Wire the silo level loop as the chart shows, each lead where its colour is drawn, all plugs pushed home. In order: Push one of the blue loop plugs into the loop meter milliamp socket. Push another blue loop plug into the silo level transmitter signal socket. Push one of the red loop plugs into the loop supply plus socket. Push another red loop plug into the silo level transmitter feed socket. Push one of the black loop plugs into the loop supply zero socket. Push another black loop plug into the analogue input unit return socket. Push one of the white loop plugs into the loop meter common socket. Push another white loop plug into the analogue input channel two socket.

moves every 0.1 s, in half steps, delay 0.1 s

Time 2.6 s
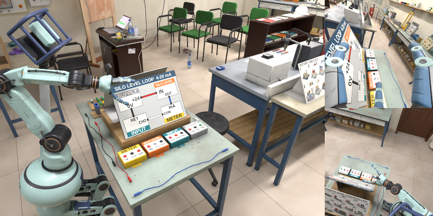C533 R457636506594528518514515402142t500418647i571541647m429541647e311619495

hold
R500496500
R499488498e500488496
R497478499e499472489
R497468499e497458483
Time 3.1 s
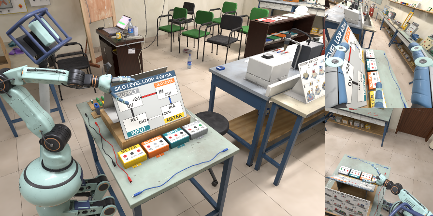C533 R457634506594528517514515402142t500418647i571541647m429541647e310618495

R500460500e499452482
R500452500e500452484
R500450500e499452487
R500454500e501452486
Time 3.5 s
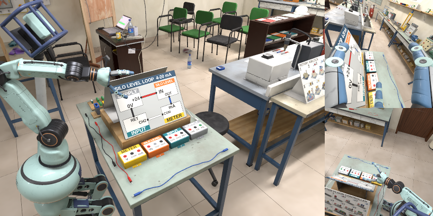C533 R456624505594528518514515402142t500418647i571541647m429541647e310608491

R501458502e502454487
R501460502e501456490
R500462500e501458490
R502462499e501458493
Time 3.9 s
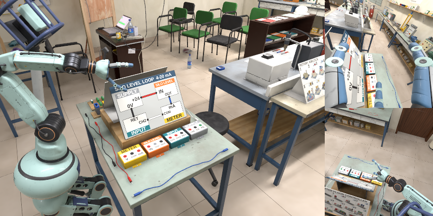C533 R456615506594528518514515402142t500418647i571541647m429541647e310598489

R502460499e502460495
R501460502e502460495
R501460502e502462495
R500462500e501462497
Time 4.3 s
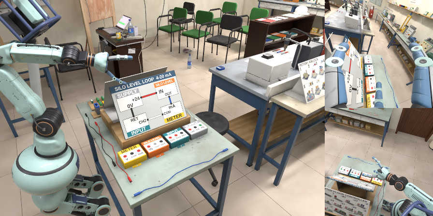C533 R457606506594528518514515402142t500418647i571541647m429541647e311589487

R500460500e501462497
R500460500e501462497
R500460500e501462497
R500460500e501462497
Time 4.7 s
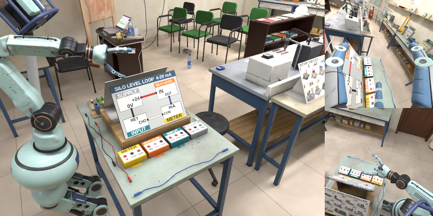C533 R457597506594528518514515402142t500418647i571541647m429541647e311581487

R501458502e501460497
R502458499e501460497
R502458499e500460500
R500462500e501460497
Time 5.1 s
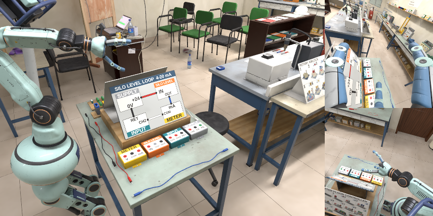C533 R457589506594528518514515402142t500418647i571541647m429541647e311572486

R500470500e500460496
R500484500e501470497
R500494500
hold
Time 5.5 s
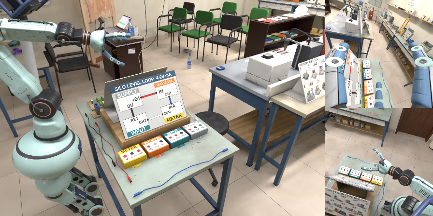C533 R457582506594528518514515402142t500418647i571541647m429541647e311564486

hold
hold
hold
R503500501
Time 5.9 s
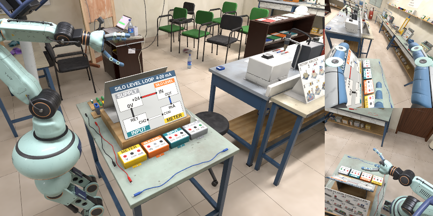C533 R457582506594528518514515402142t500418647i571541647m429541647e311564486

B500499501
B499498503
B497496505
B496494507
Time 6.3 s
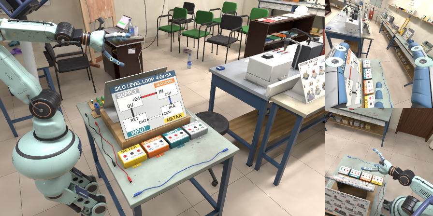C533 R457582506594528518514515402142t500418647i571541647m429541647e311564485

B494492509
B493490512
B492489514
B491487516
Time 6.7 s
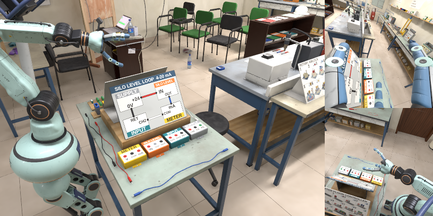C533 R455582504594528521517515403142t500418647i571541647m429541647e310564480

B490485518
B489483520
B488482522
B487480524
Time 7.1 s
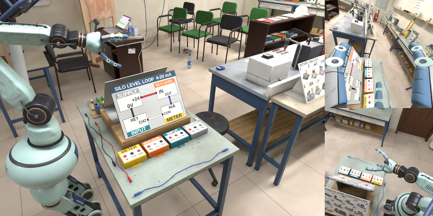C533 R453582501592528526523515404142t500418647i571541647m429541647e310564469

B486478527
B485477528
B484475530
B483473532
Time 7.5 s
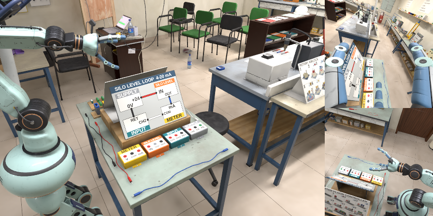C533 R450582497590528534531515406142t500418647i571541647m429541647e310564454

B482472533
B481471535
B480470537
B480468539
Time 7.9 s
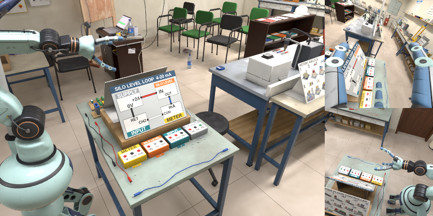C533 R447582492586528543540515410142t500418647i571541647m429541647e312564435

B479467540
B478466540
B478465541
B477464543
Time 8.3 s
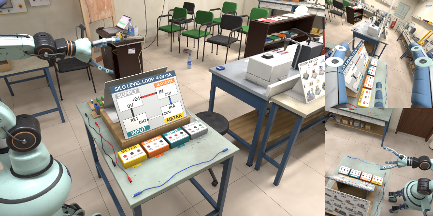C533 R444582485580528553551515415142t500418647i571541647m429541647e317564412

B477463545
B476462546
B475461547
B475460547
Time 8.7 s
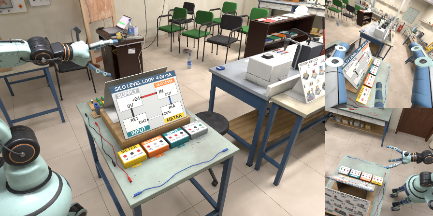C533 R442582478573528562561515422142t500418647i571541647m429541647e326564388

B475460548
B475460548
B474458550
B474458550
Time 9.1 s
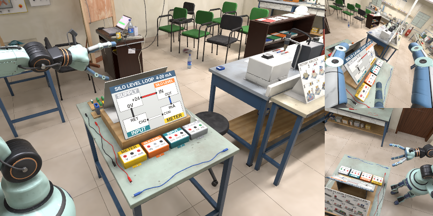C533 R440582469562528574573515433142t500418647i571541647m429541647e339564363

B474458550
B474459548
B474459549
B474459549
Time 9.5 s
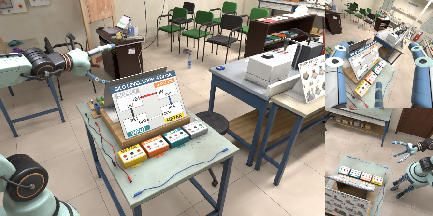C533 R441582460551528581581515444142t500418647i571541647m429541647e356564340

B474459549
R499500503 B474458550
B474458550
B475460548
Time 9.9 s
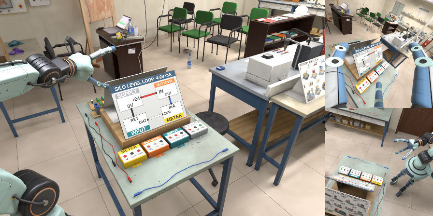C533 R442582451538528588589515457142t500418647i571541647m429541647e377564319

B475460548
B475460548
B475461547
B475461546
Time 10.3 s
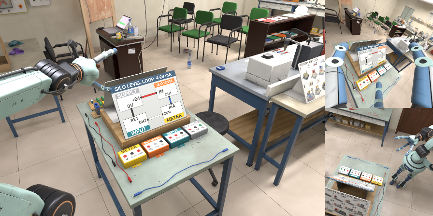C533 R445582442523528593595515472142t500418647i571541647m429541647e399564303

B476462545
B477463544
B478464543
B478465542
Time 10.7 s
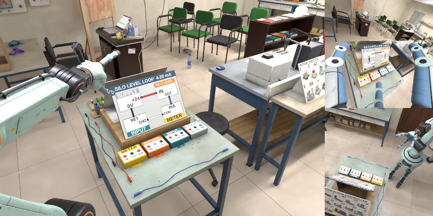C533 R448582435512528595597515484142t500418647i571541647m429541647e423564290

B478466541
B479468539
B480470537
B481470536
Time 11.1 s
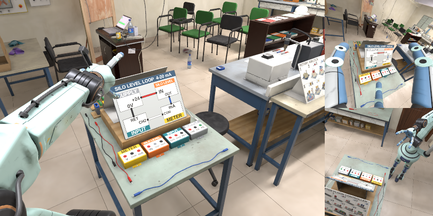C533 R452582429500528596599515496142t500418647i571541647m429541647e445564282

B482471534
B482472533
B483474531
B484476530
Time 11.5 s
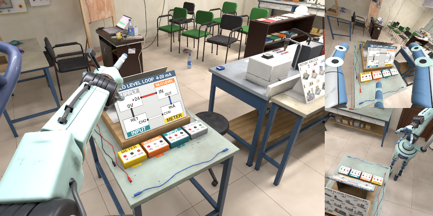C533 R456582424489528595599515506142t500418647i571541647m429541647e465564277

B486478527
B486479525
B487481524
B489483521
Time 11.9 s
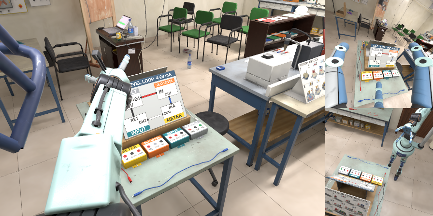C533 R460582421481528594598515515142t500418647i571541647m429541647e481564275

B490484519
B490486517
B491488515
B493489513
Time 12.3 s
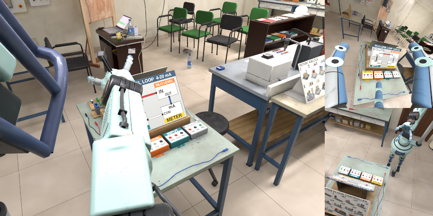C533 R463582418475528593596515521142t500418647i571541647m429541647e493564274

B494491511
B495493509
B497495506
B498497504
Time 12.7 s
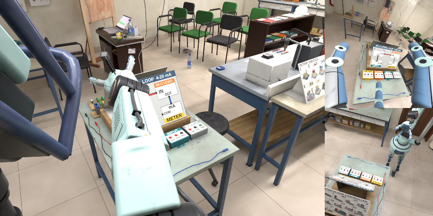C533 R464582417472528592596515524142t500418647i571541647m429541647e499564274

hold
B500498500
B501496500
B502493500
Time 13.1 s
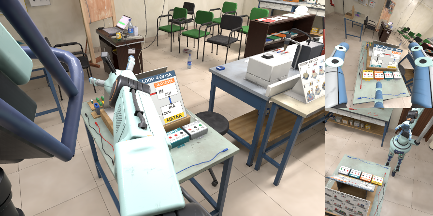C533 R464582417472528592596515525142t500418647i571541647m429541647e501564274

B502490500
B503487500
B504484500
B505480500
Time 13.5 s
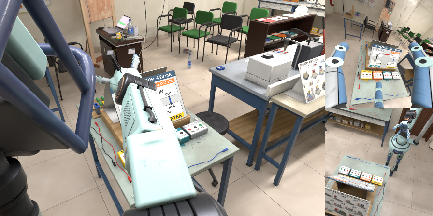C533 R468582420472528592596515525142t500418647i571541647m429541647e504564277

B505477500
B506475500
B506474500
B507471500
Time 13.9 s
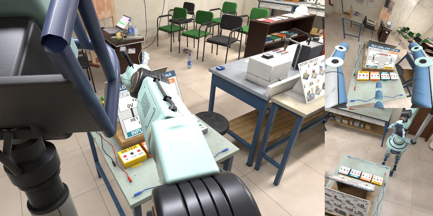C533 R476582428472528592596515525142t500418647i571541647m429541647e511564284

B508469500
B508467500
B508465500
B509465500
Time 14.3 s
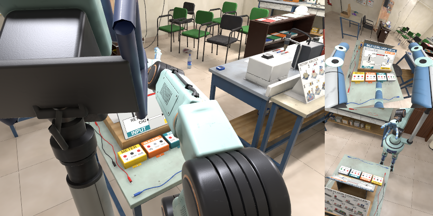C533 R486582438472528592596515525142t500418647i571541647m429541647e521564294

B509463500
B509462500
B509462500
B510461500
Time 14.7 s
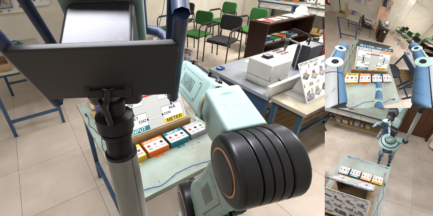C533 R498582450472528592596515525142t500418647i571541647m429541647e533564305

B510461500
B510461500
B509462500
B509463500
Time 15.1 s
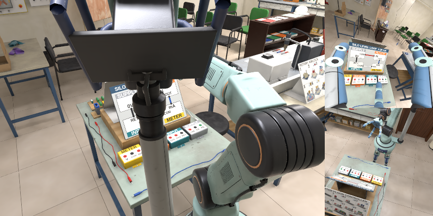C533 R510582463472528592596515525142t500418647i571541647m429541647e545564318

B509463500
B508465500
B508466500
B508468500
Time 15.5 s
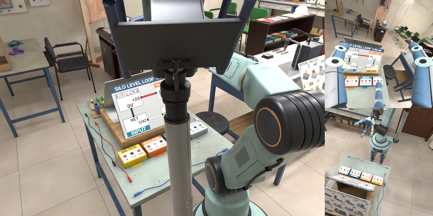C533 R521582473472528592596515525142t500418647i571541647m429541647e557564330

B507469500
B507472500
B507474500
B506476500
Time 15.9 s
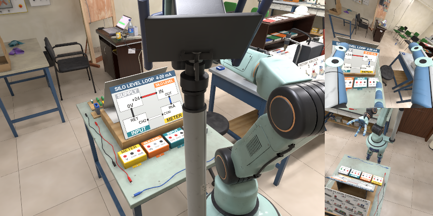C533 R531582482472528592596515525142t500418647i571541647m429541647e567564339

B505479500
B504482500
B504484500
B503488500
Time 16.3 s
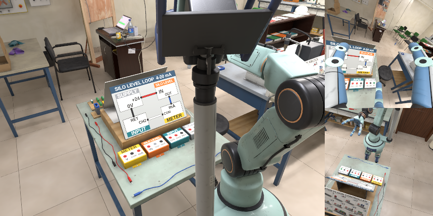C533 R537582489472528592596515525142t500418647i571541647m429541647e574564346

B502491500
B501494500
hold
hold
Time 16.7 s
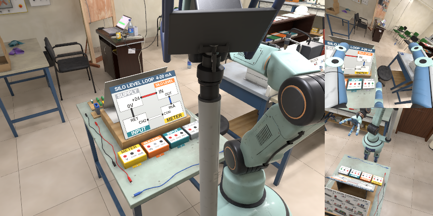C533 R541582492472528592596515525142t500418647i571541647m429541647e577564349

hold
hold
hold
hold
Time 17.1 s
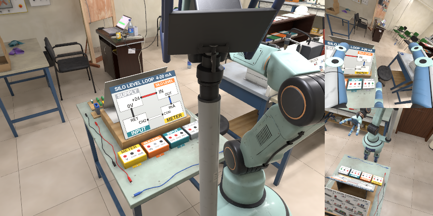C533 R540582492472528592596515525142t500418647i571541647m429541647e577564349

hold
hold
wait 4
R494510501498496497500t500508500i493496500m507496500
R486522503496494493500t500512500i490494500m510494500
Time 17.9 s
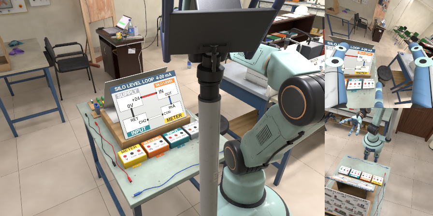C533 R540582492472528592596515525142t500418647i571541647m429541647e577564349

R477538508493488488500t500511500i490494500m510494500
R466554510492482482500t500509499i491495499m509495499
R457566510490478478500t500506500i491495500m509495500
R455572509489474476500t500505500i490495500m510495500
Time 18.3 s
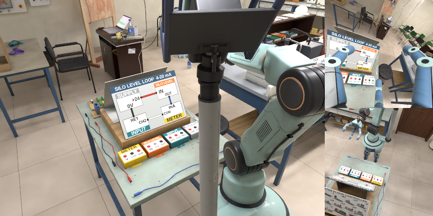C533 R534593494466537587594506534118t500432647i558533647m442533647e578562354

R454574508487472477500t500505500i490494500m510494500
R455568505488474479500t500507500i490494500m510494500
R462554501492478482500t500508500i490494500m510494500
R469544499494482485500t500508500i490494499m510494499
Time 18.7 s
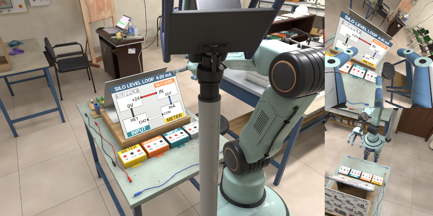C533 R525607495458549577587495550099t500438647i548528647m452528647e577557366

R475538496494484490500t500508500i490494496m510494496
R475540496494484490500t500508500i490494491m510494491
R467550494495480487500t500509500i488493487m512493487
R460562490494474485500t500510497i490494489m510494489
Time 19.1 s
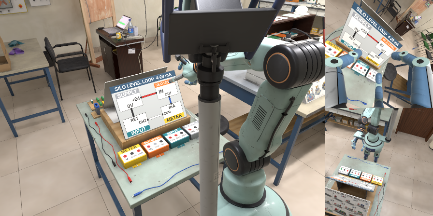C533 R518618494454557568577488562069t500449647i534519641m466519641e576555373

R461562488494474485500t500512493i490495494m510495494
R464556486495474487500t500512489i491495498m509495498
R474540490497480490500t500512489i495497500m505497500
R479532491498484492500t500511492i495497500m505497500
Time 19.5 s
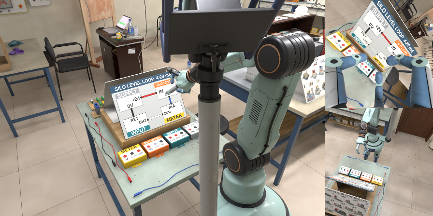C533 R510630492449564557564484575045t500462640i523514633m477514633e574553383

R473540485497480490500t500508496i496497500m504497500
R469550481496476489500t500506499
R464556477496472489500t500505500i498499500
R463558475496470489500t500505500
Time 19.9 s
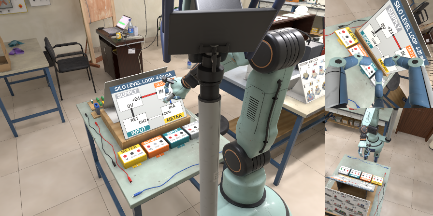C533 R503641488446570547548480585028t500474633i518510633m482510633e571553390

R471548477498476492500t500503499i498499499m502500499
R479536482497482495500t500505497i494497496m506497496
R480534481497482495500t500501499i498499499m502499499
R477540479499478494500t500504498i494497497m505497497
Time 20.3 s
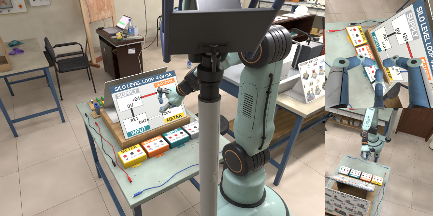C533 R497651483444575536532480593020t500479631i514508631m486508631e568553399

R472550470499474494500t500501502i503502502m497502502
R468558463498470492500
R472552466499470494500
R477542472498476497500
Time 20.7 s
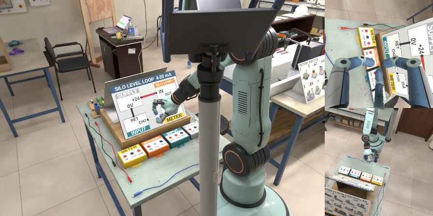C533 R491663476442578523511479597021t500481633i515509632m485509632e563554407

R483534478498482497500
R486530478501482497500
R481538470501478497500
R476550461501472497500
